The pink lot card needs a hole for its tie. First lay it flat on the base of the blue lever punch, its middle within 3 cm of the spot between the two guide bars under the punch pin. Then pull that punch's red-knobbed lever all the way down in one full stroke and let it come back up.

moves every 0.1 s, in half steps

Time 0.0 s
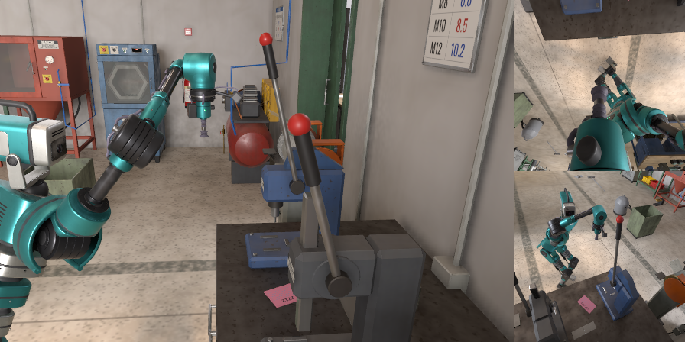C519 R467568516500600500526500404040e437557459

hold
R507514496501502496500
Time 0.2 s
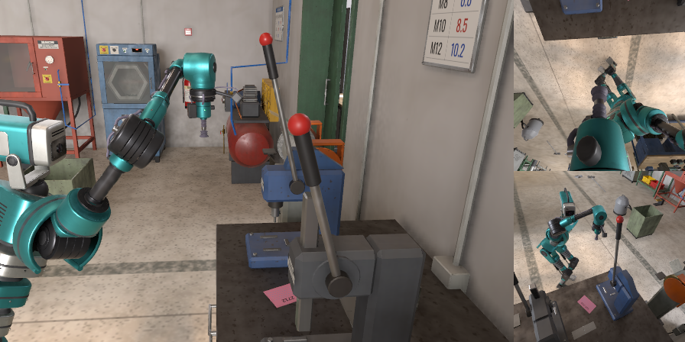C519 R467568516500600500526500403040e437557459

R521536492503504489500
R537558484507508481500
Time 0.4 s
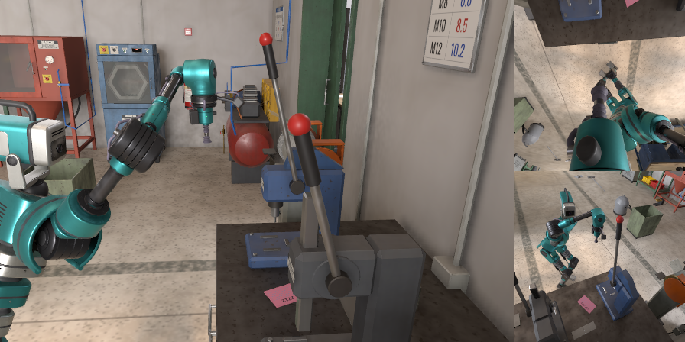C519 R470573515506600502524500403040e439558456

R547574481508510475500
R552584477509510473500
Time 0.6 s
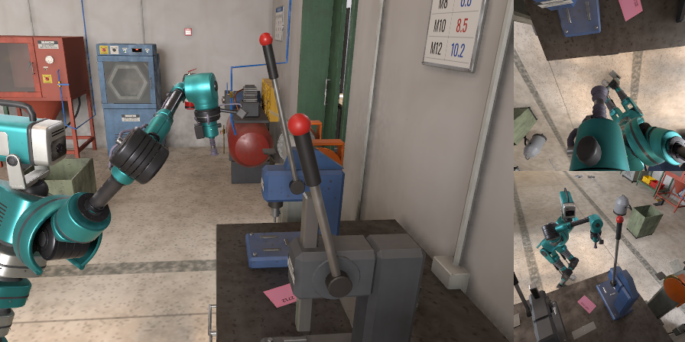C519 R475582513516599504520501402040e441561449

R552586477508510471500
R554586477508512471500
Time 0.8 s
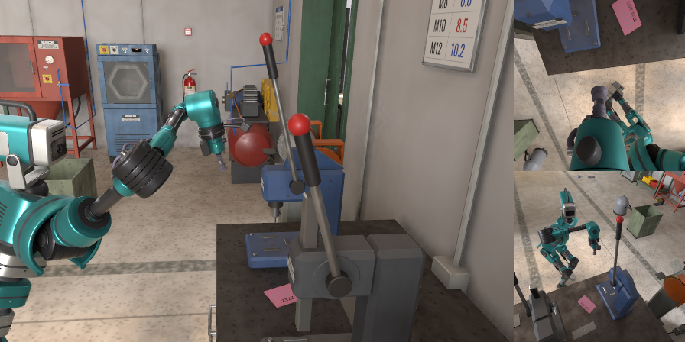C519 R480590511524597506517502402040e444566442

R552586479508512471500
R552588479509512473500
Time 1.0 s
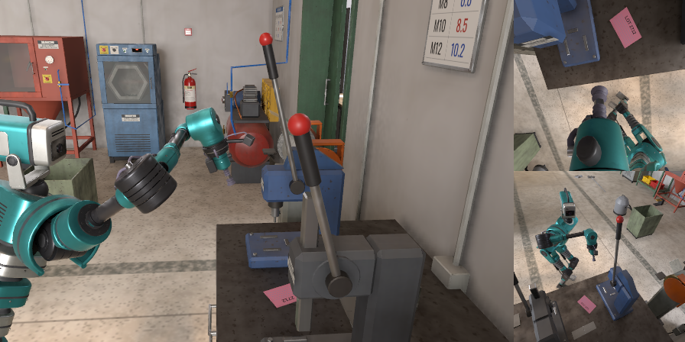C519 R487602508538592508512504401040e447572437

R552586477509510473500
R552584477508510471500
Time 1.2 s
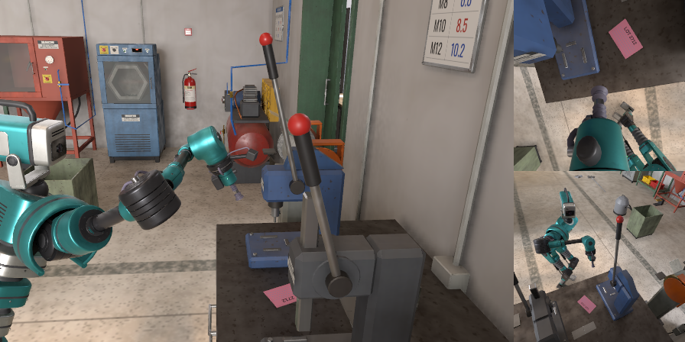C519 R493611505547588509509506401040e450578432

R552586479508512471500
R552586479508512471500
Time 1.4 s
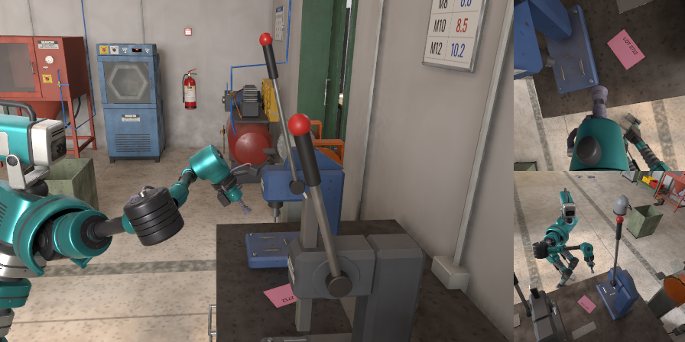C519 R498621503557582510505508400040e452586429

R552586477508510471500
R548580478509510473500
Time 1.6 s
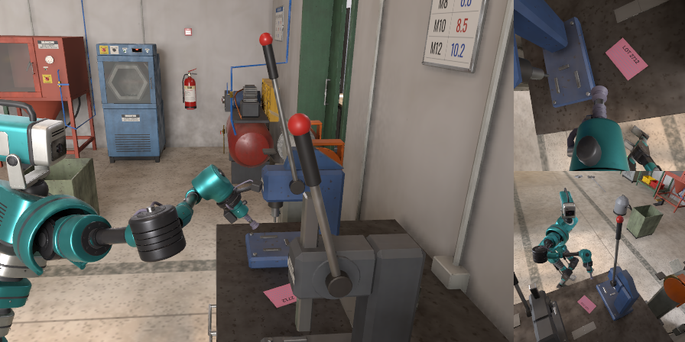C519 R504630500565575510502511401040e454593426

R545570481508508475500
R536554486507506479500
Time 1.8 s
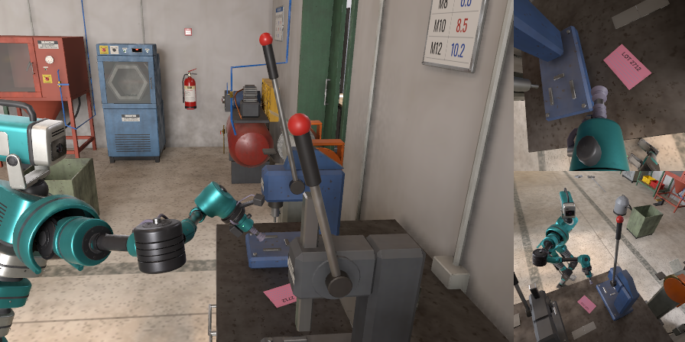C519 R508637498572569510500514401040e455599425

R526540489504506484500
R515524494502504491500
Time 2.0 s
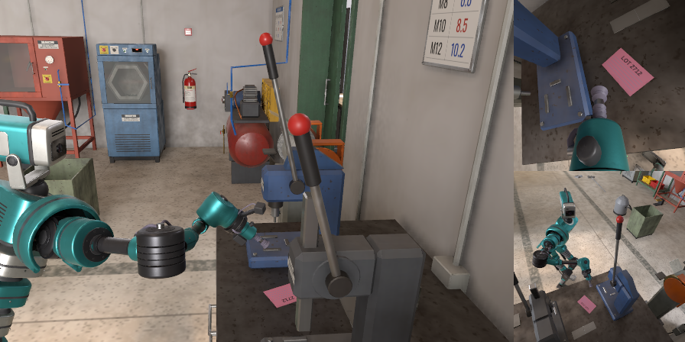C519 R511641497575565509499515401040e455602424

R506510498501502496500
hold
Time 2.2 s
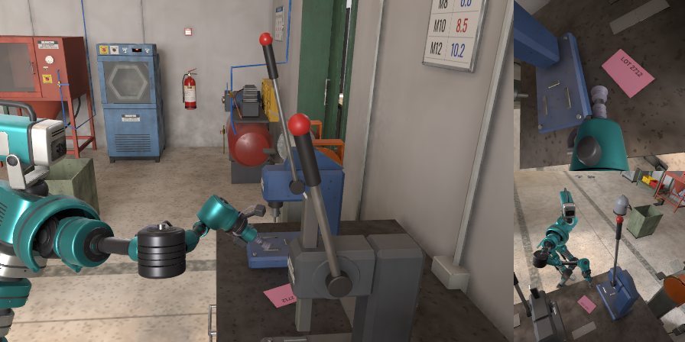C519 R511642497576564509498515401040e456603425

hold
R504508493500500508500
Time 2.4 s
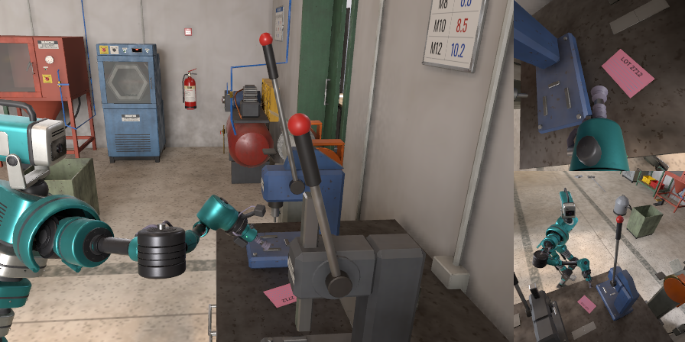C519 R511642497576565509498515401040e456603425

R508516485499500519500
R510524476497502526500
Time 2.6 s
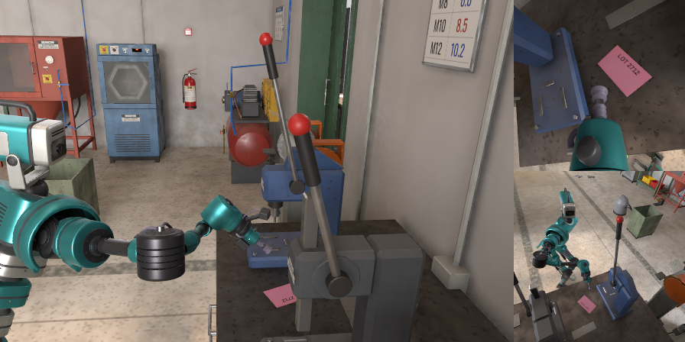C519 R512644495570571508497515401040e455603424

R511528472496502532500
R513530472497502534500
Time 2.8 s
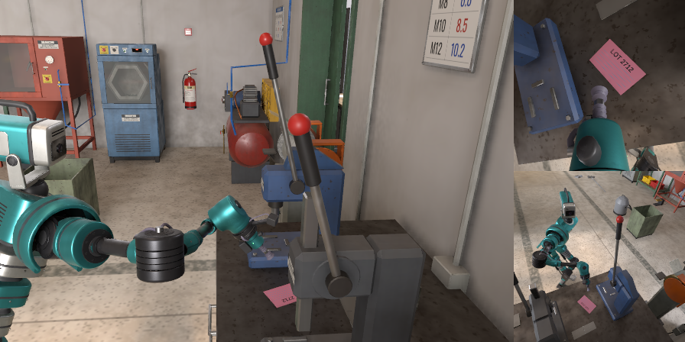C519 R513647493563577507495513401040e455604423

R513530472497502534500e501494504
R511530472497502534500e505494511
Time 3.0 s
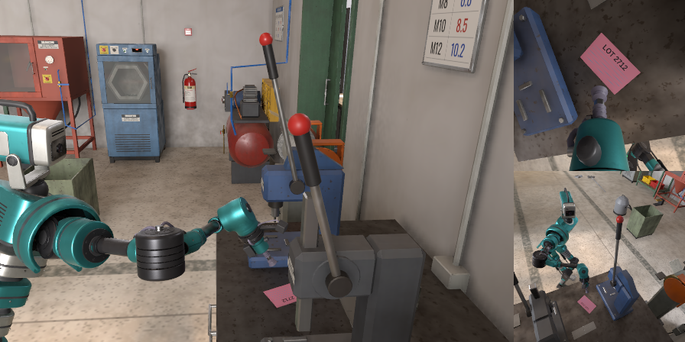C519 R515651489550587506492511401040e455603424

R511532472497502534500
R512530470497502534500
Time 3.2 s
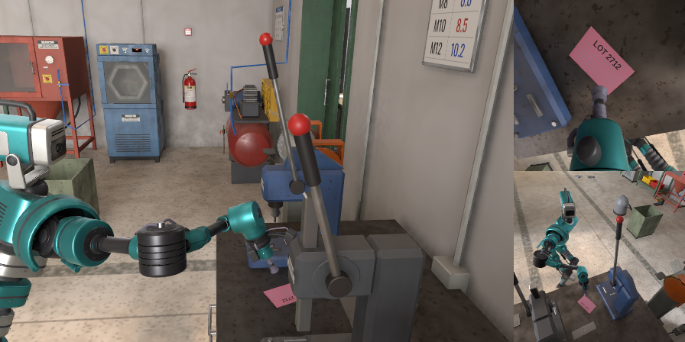C519 R516655485538592504490509401040e456602425

R512530470497502534500
R513530472495502535500
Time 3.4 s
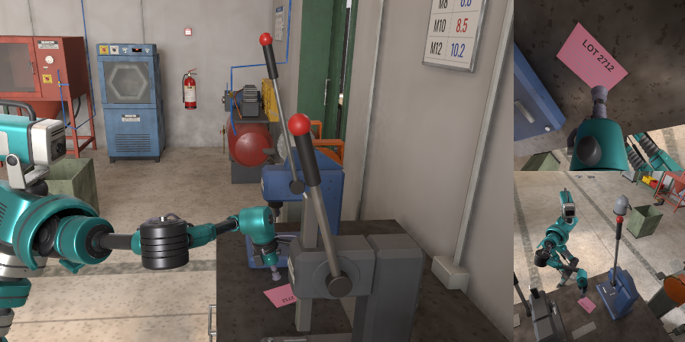C519 R518658482526597503488506401040e457600428

R511534474497502534460
R509550479497502528500
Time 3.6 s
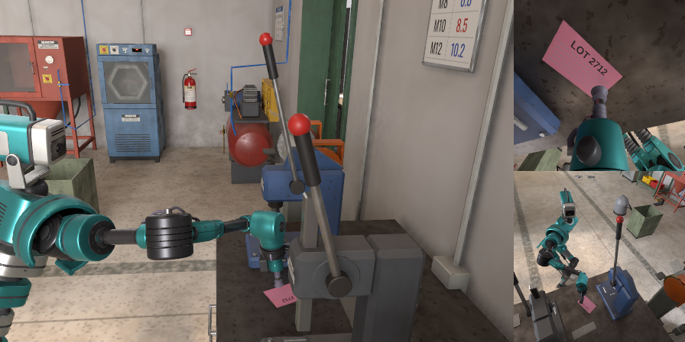C519 R519662479513599502487504401040e458598432

R506562484499502519500
R504550493498502509500
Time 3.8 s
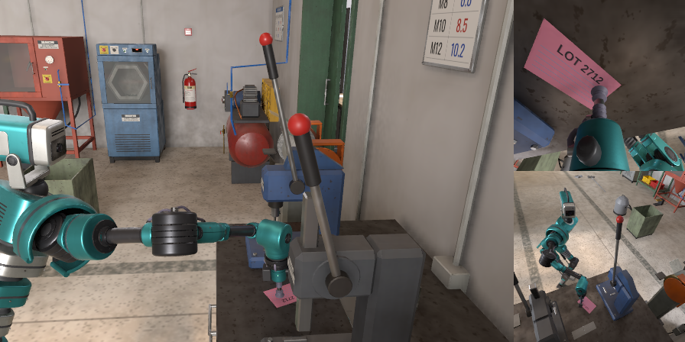C519 R519669478507600501486502401000e460599436

R501528498
R500512500500500500500
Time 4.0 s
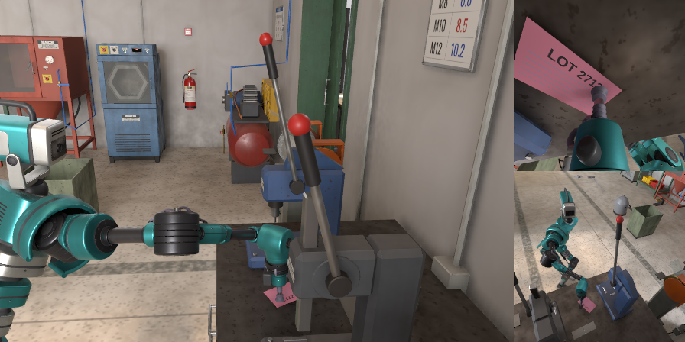C519 R519671478507600501486502401000e461600438

R500508500
hold
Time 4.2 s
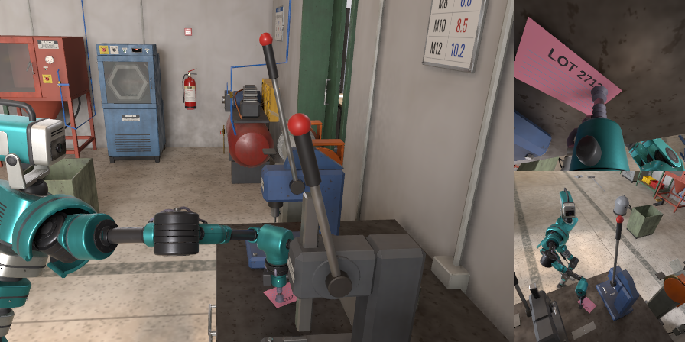C519 R519671478507600501486502401000e461600438

hold
R487488514501504498500
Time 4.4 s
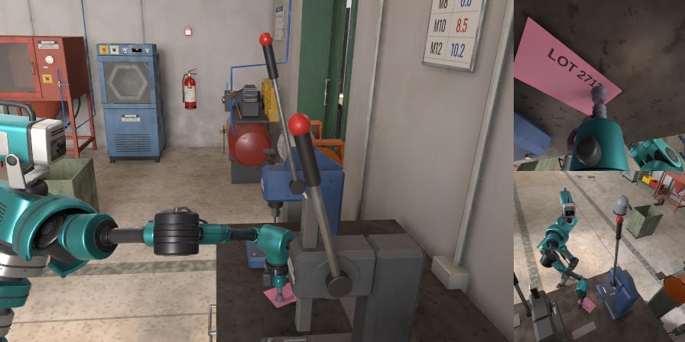C519 R519671478507600501485502401000e461600438

R474470532503506495500
R463450547504510493500
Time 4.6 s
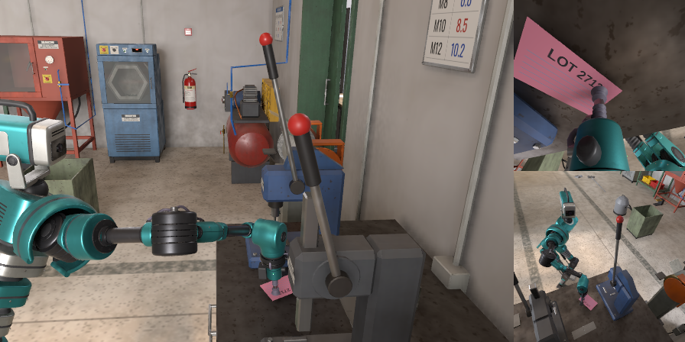C519 R516667483510600502483504402000e460599436

R456442558506512492500
R457448570508514492500
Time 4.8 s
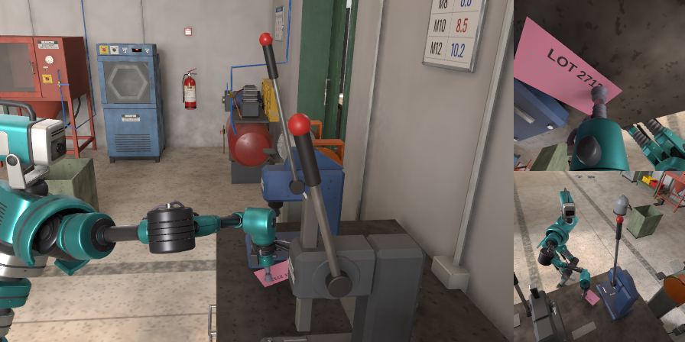C519 R511661490513599504478507403000e459596435

R462458579509516489500
R466474588511518487500
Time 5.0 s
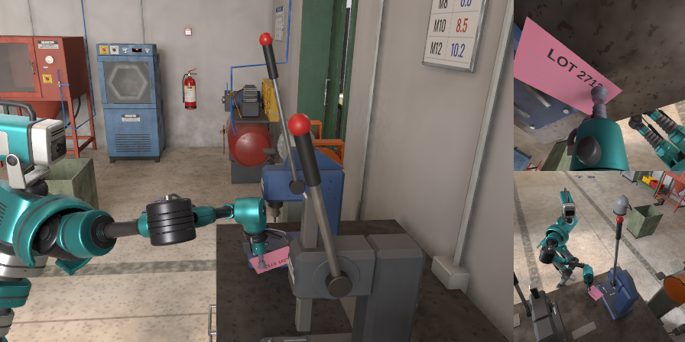C519 R507656499519598507472512405000e458593437

R472488595511518487500
R479498597511518489500
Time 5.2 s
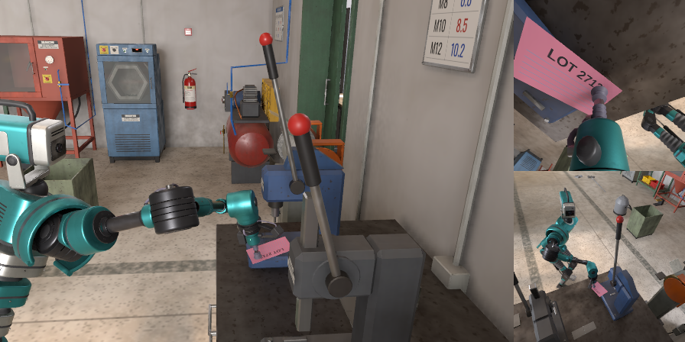C519 R504656509524597509466517407000e459589443

R481500597511518489500
R483502588511518487500
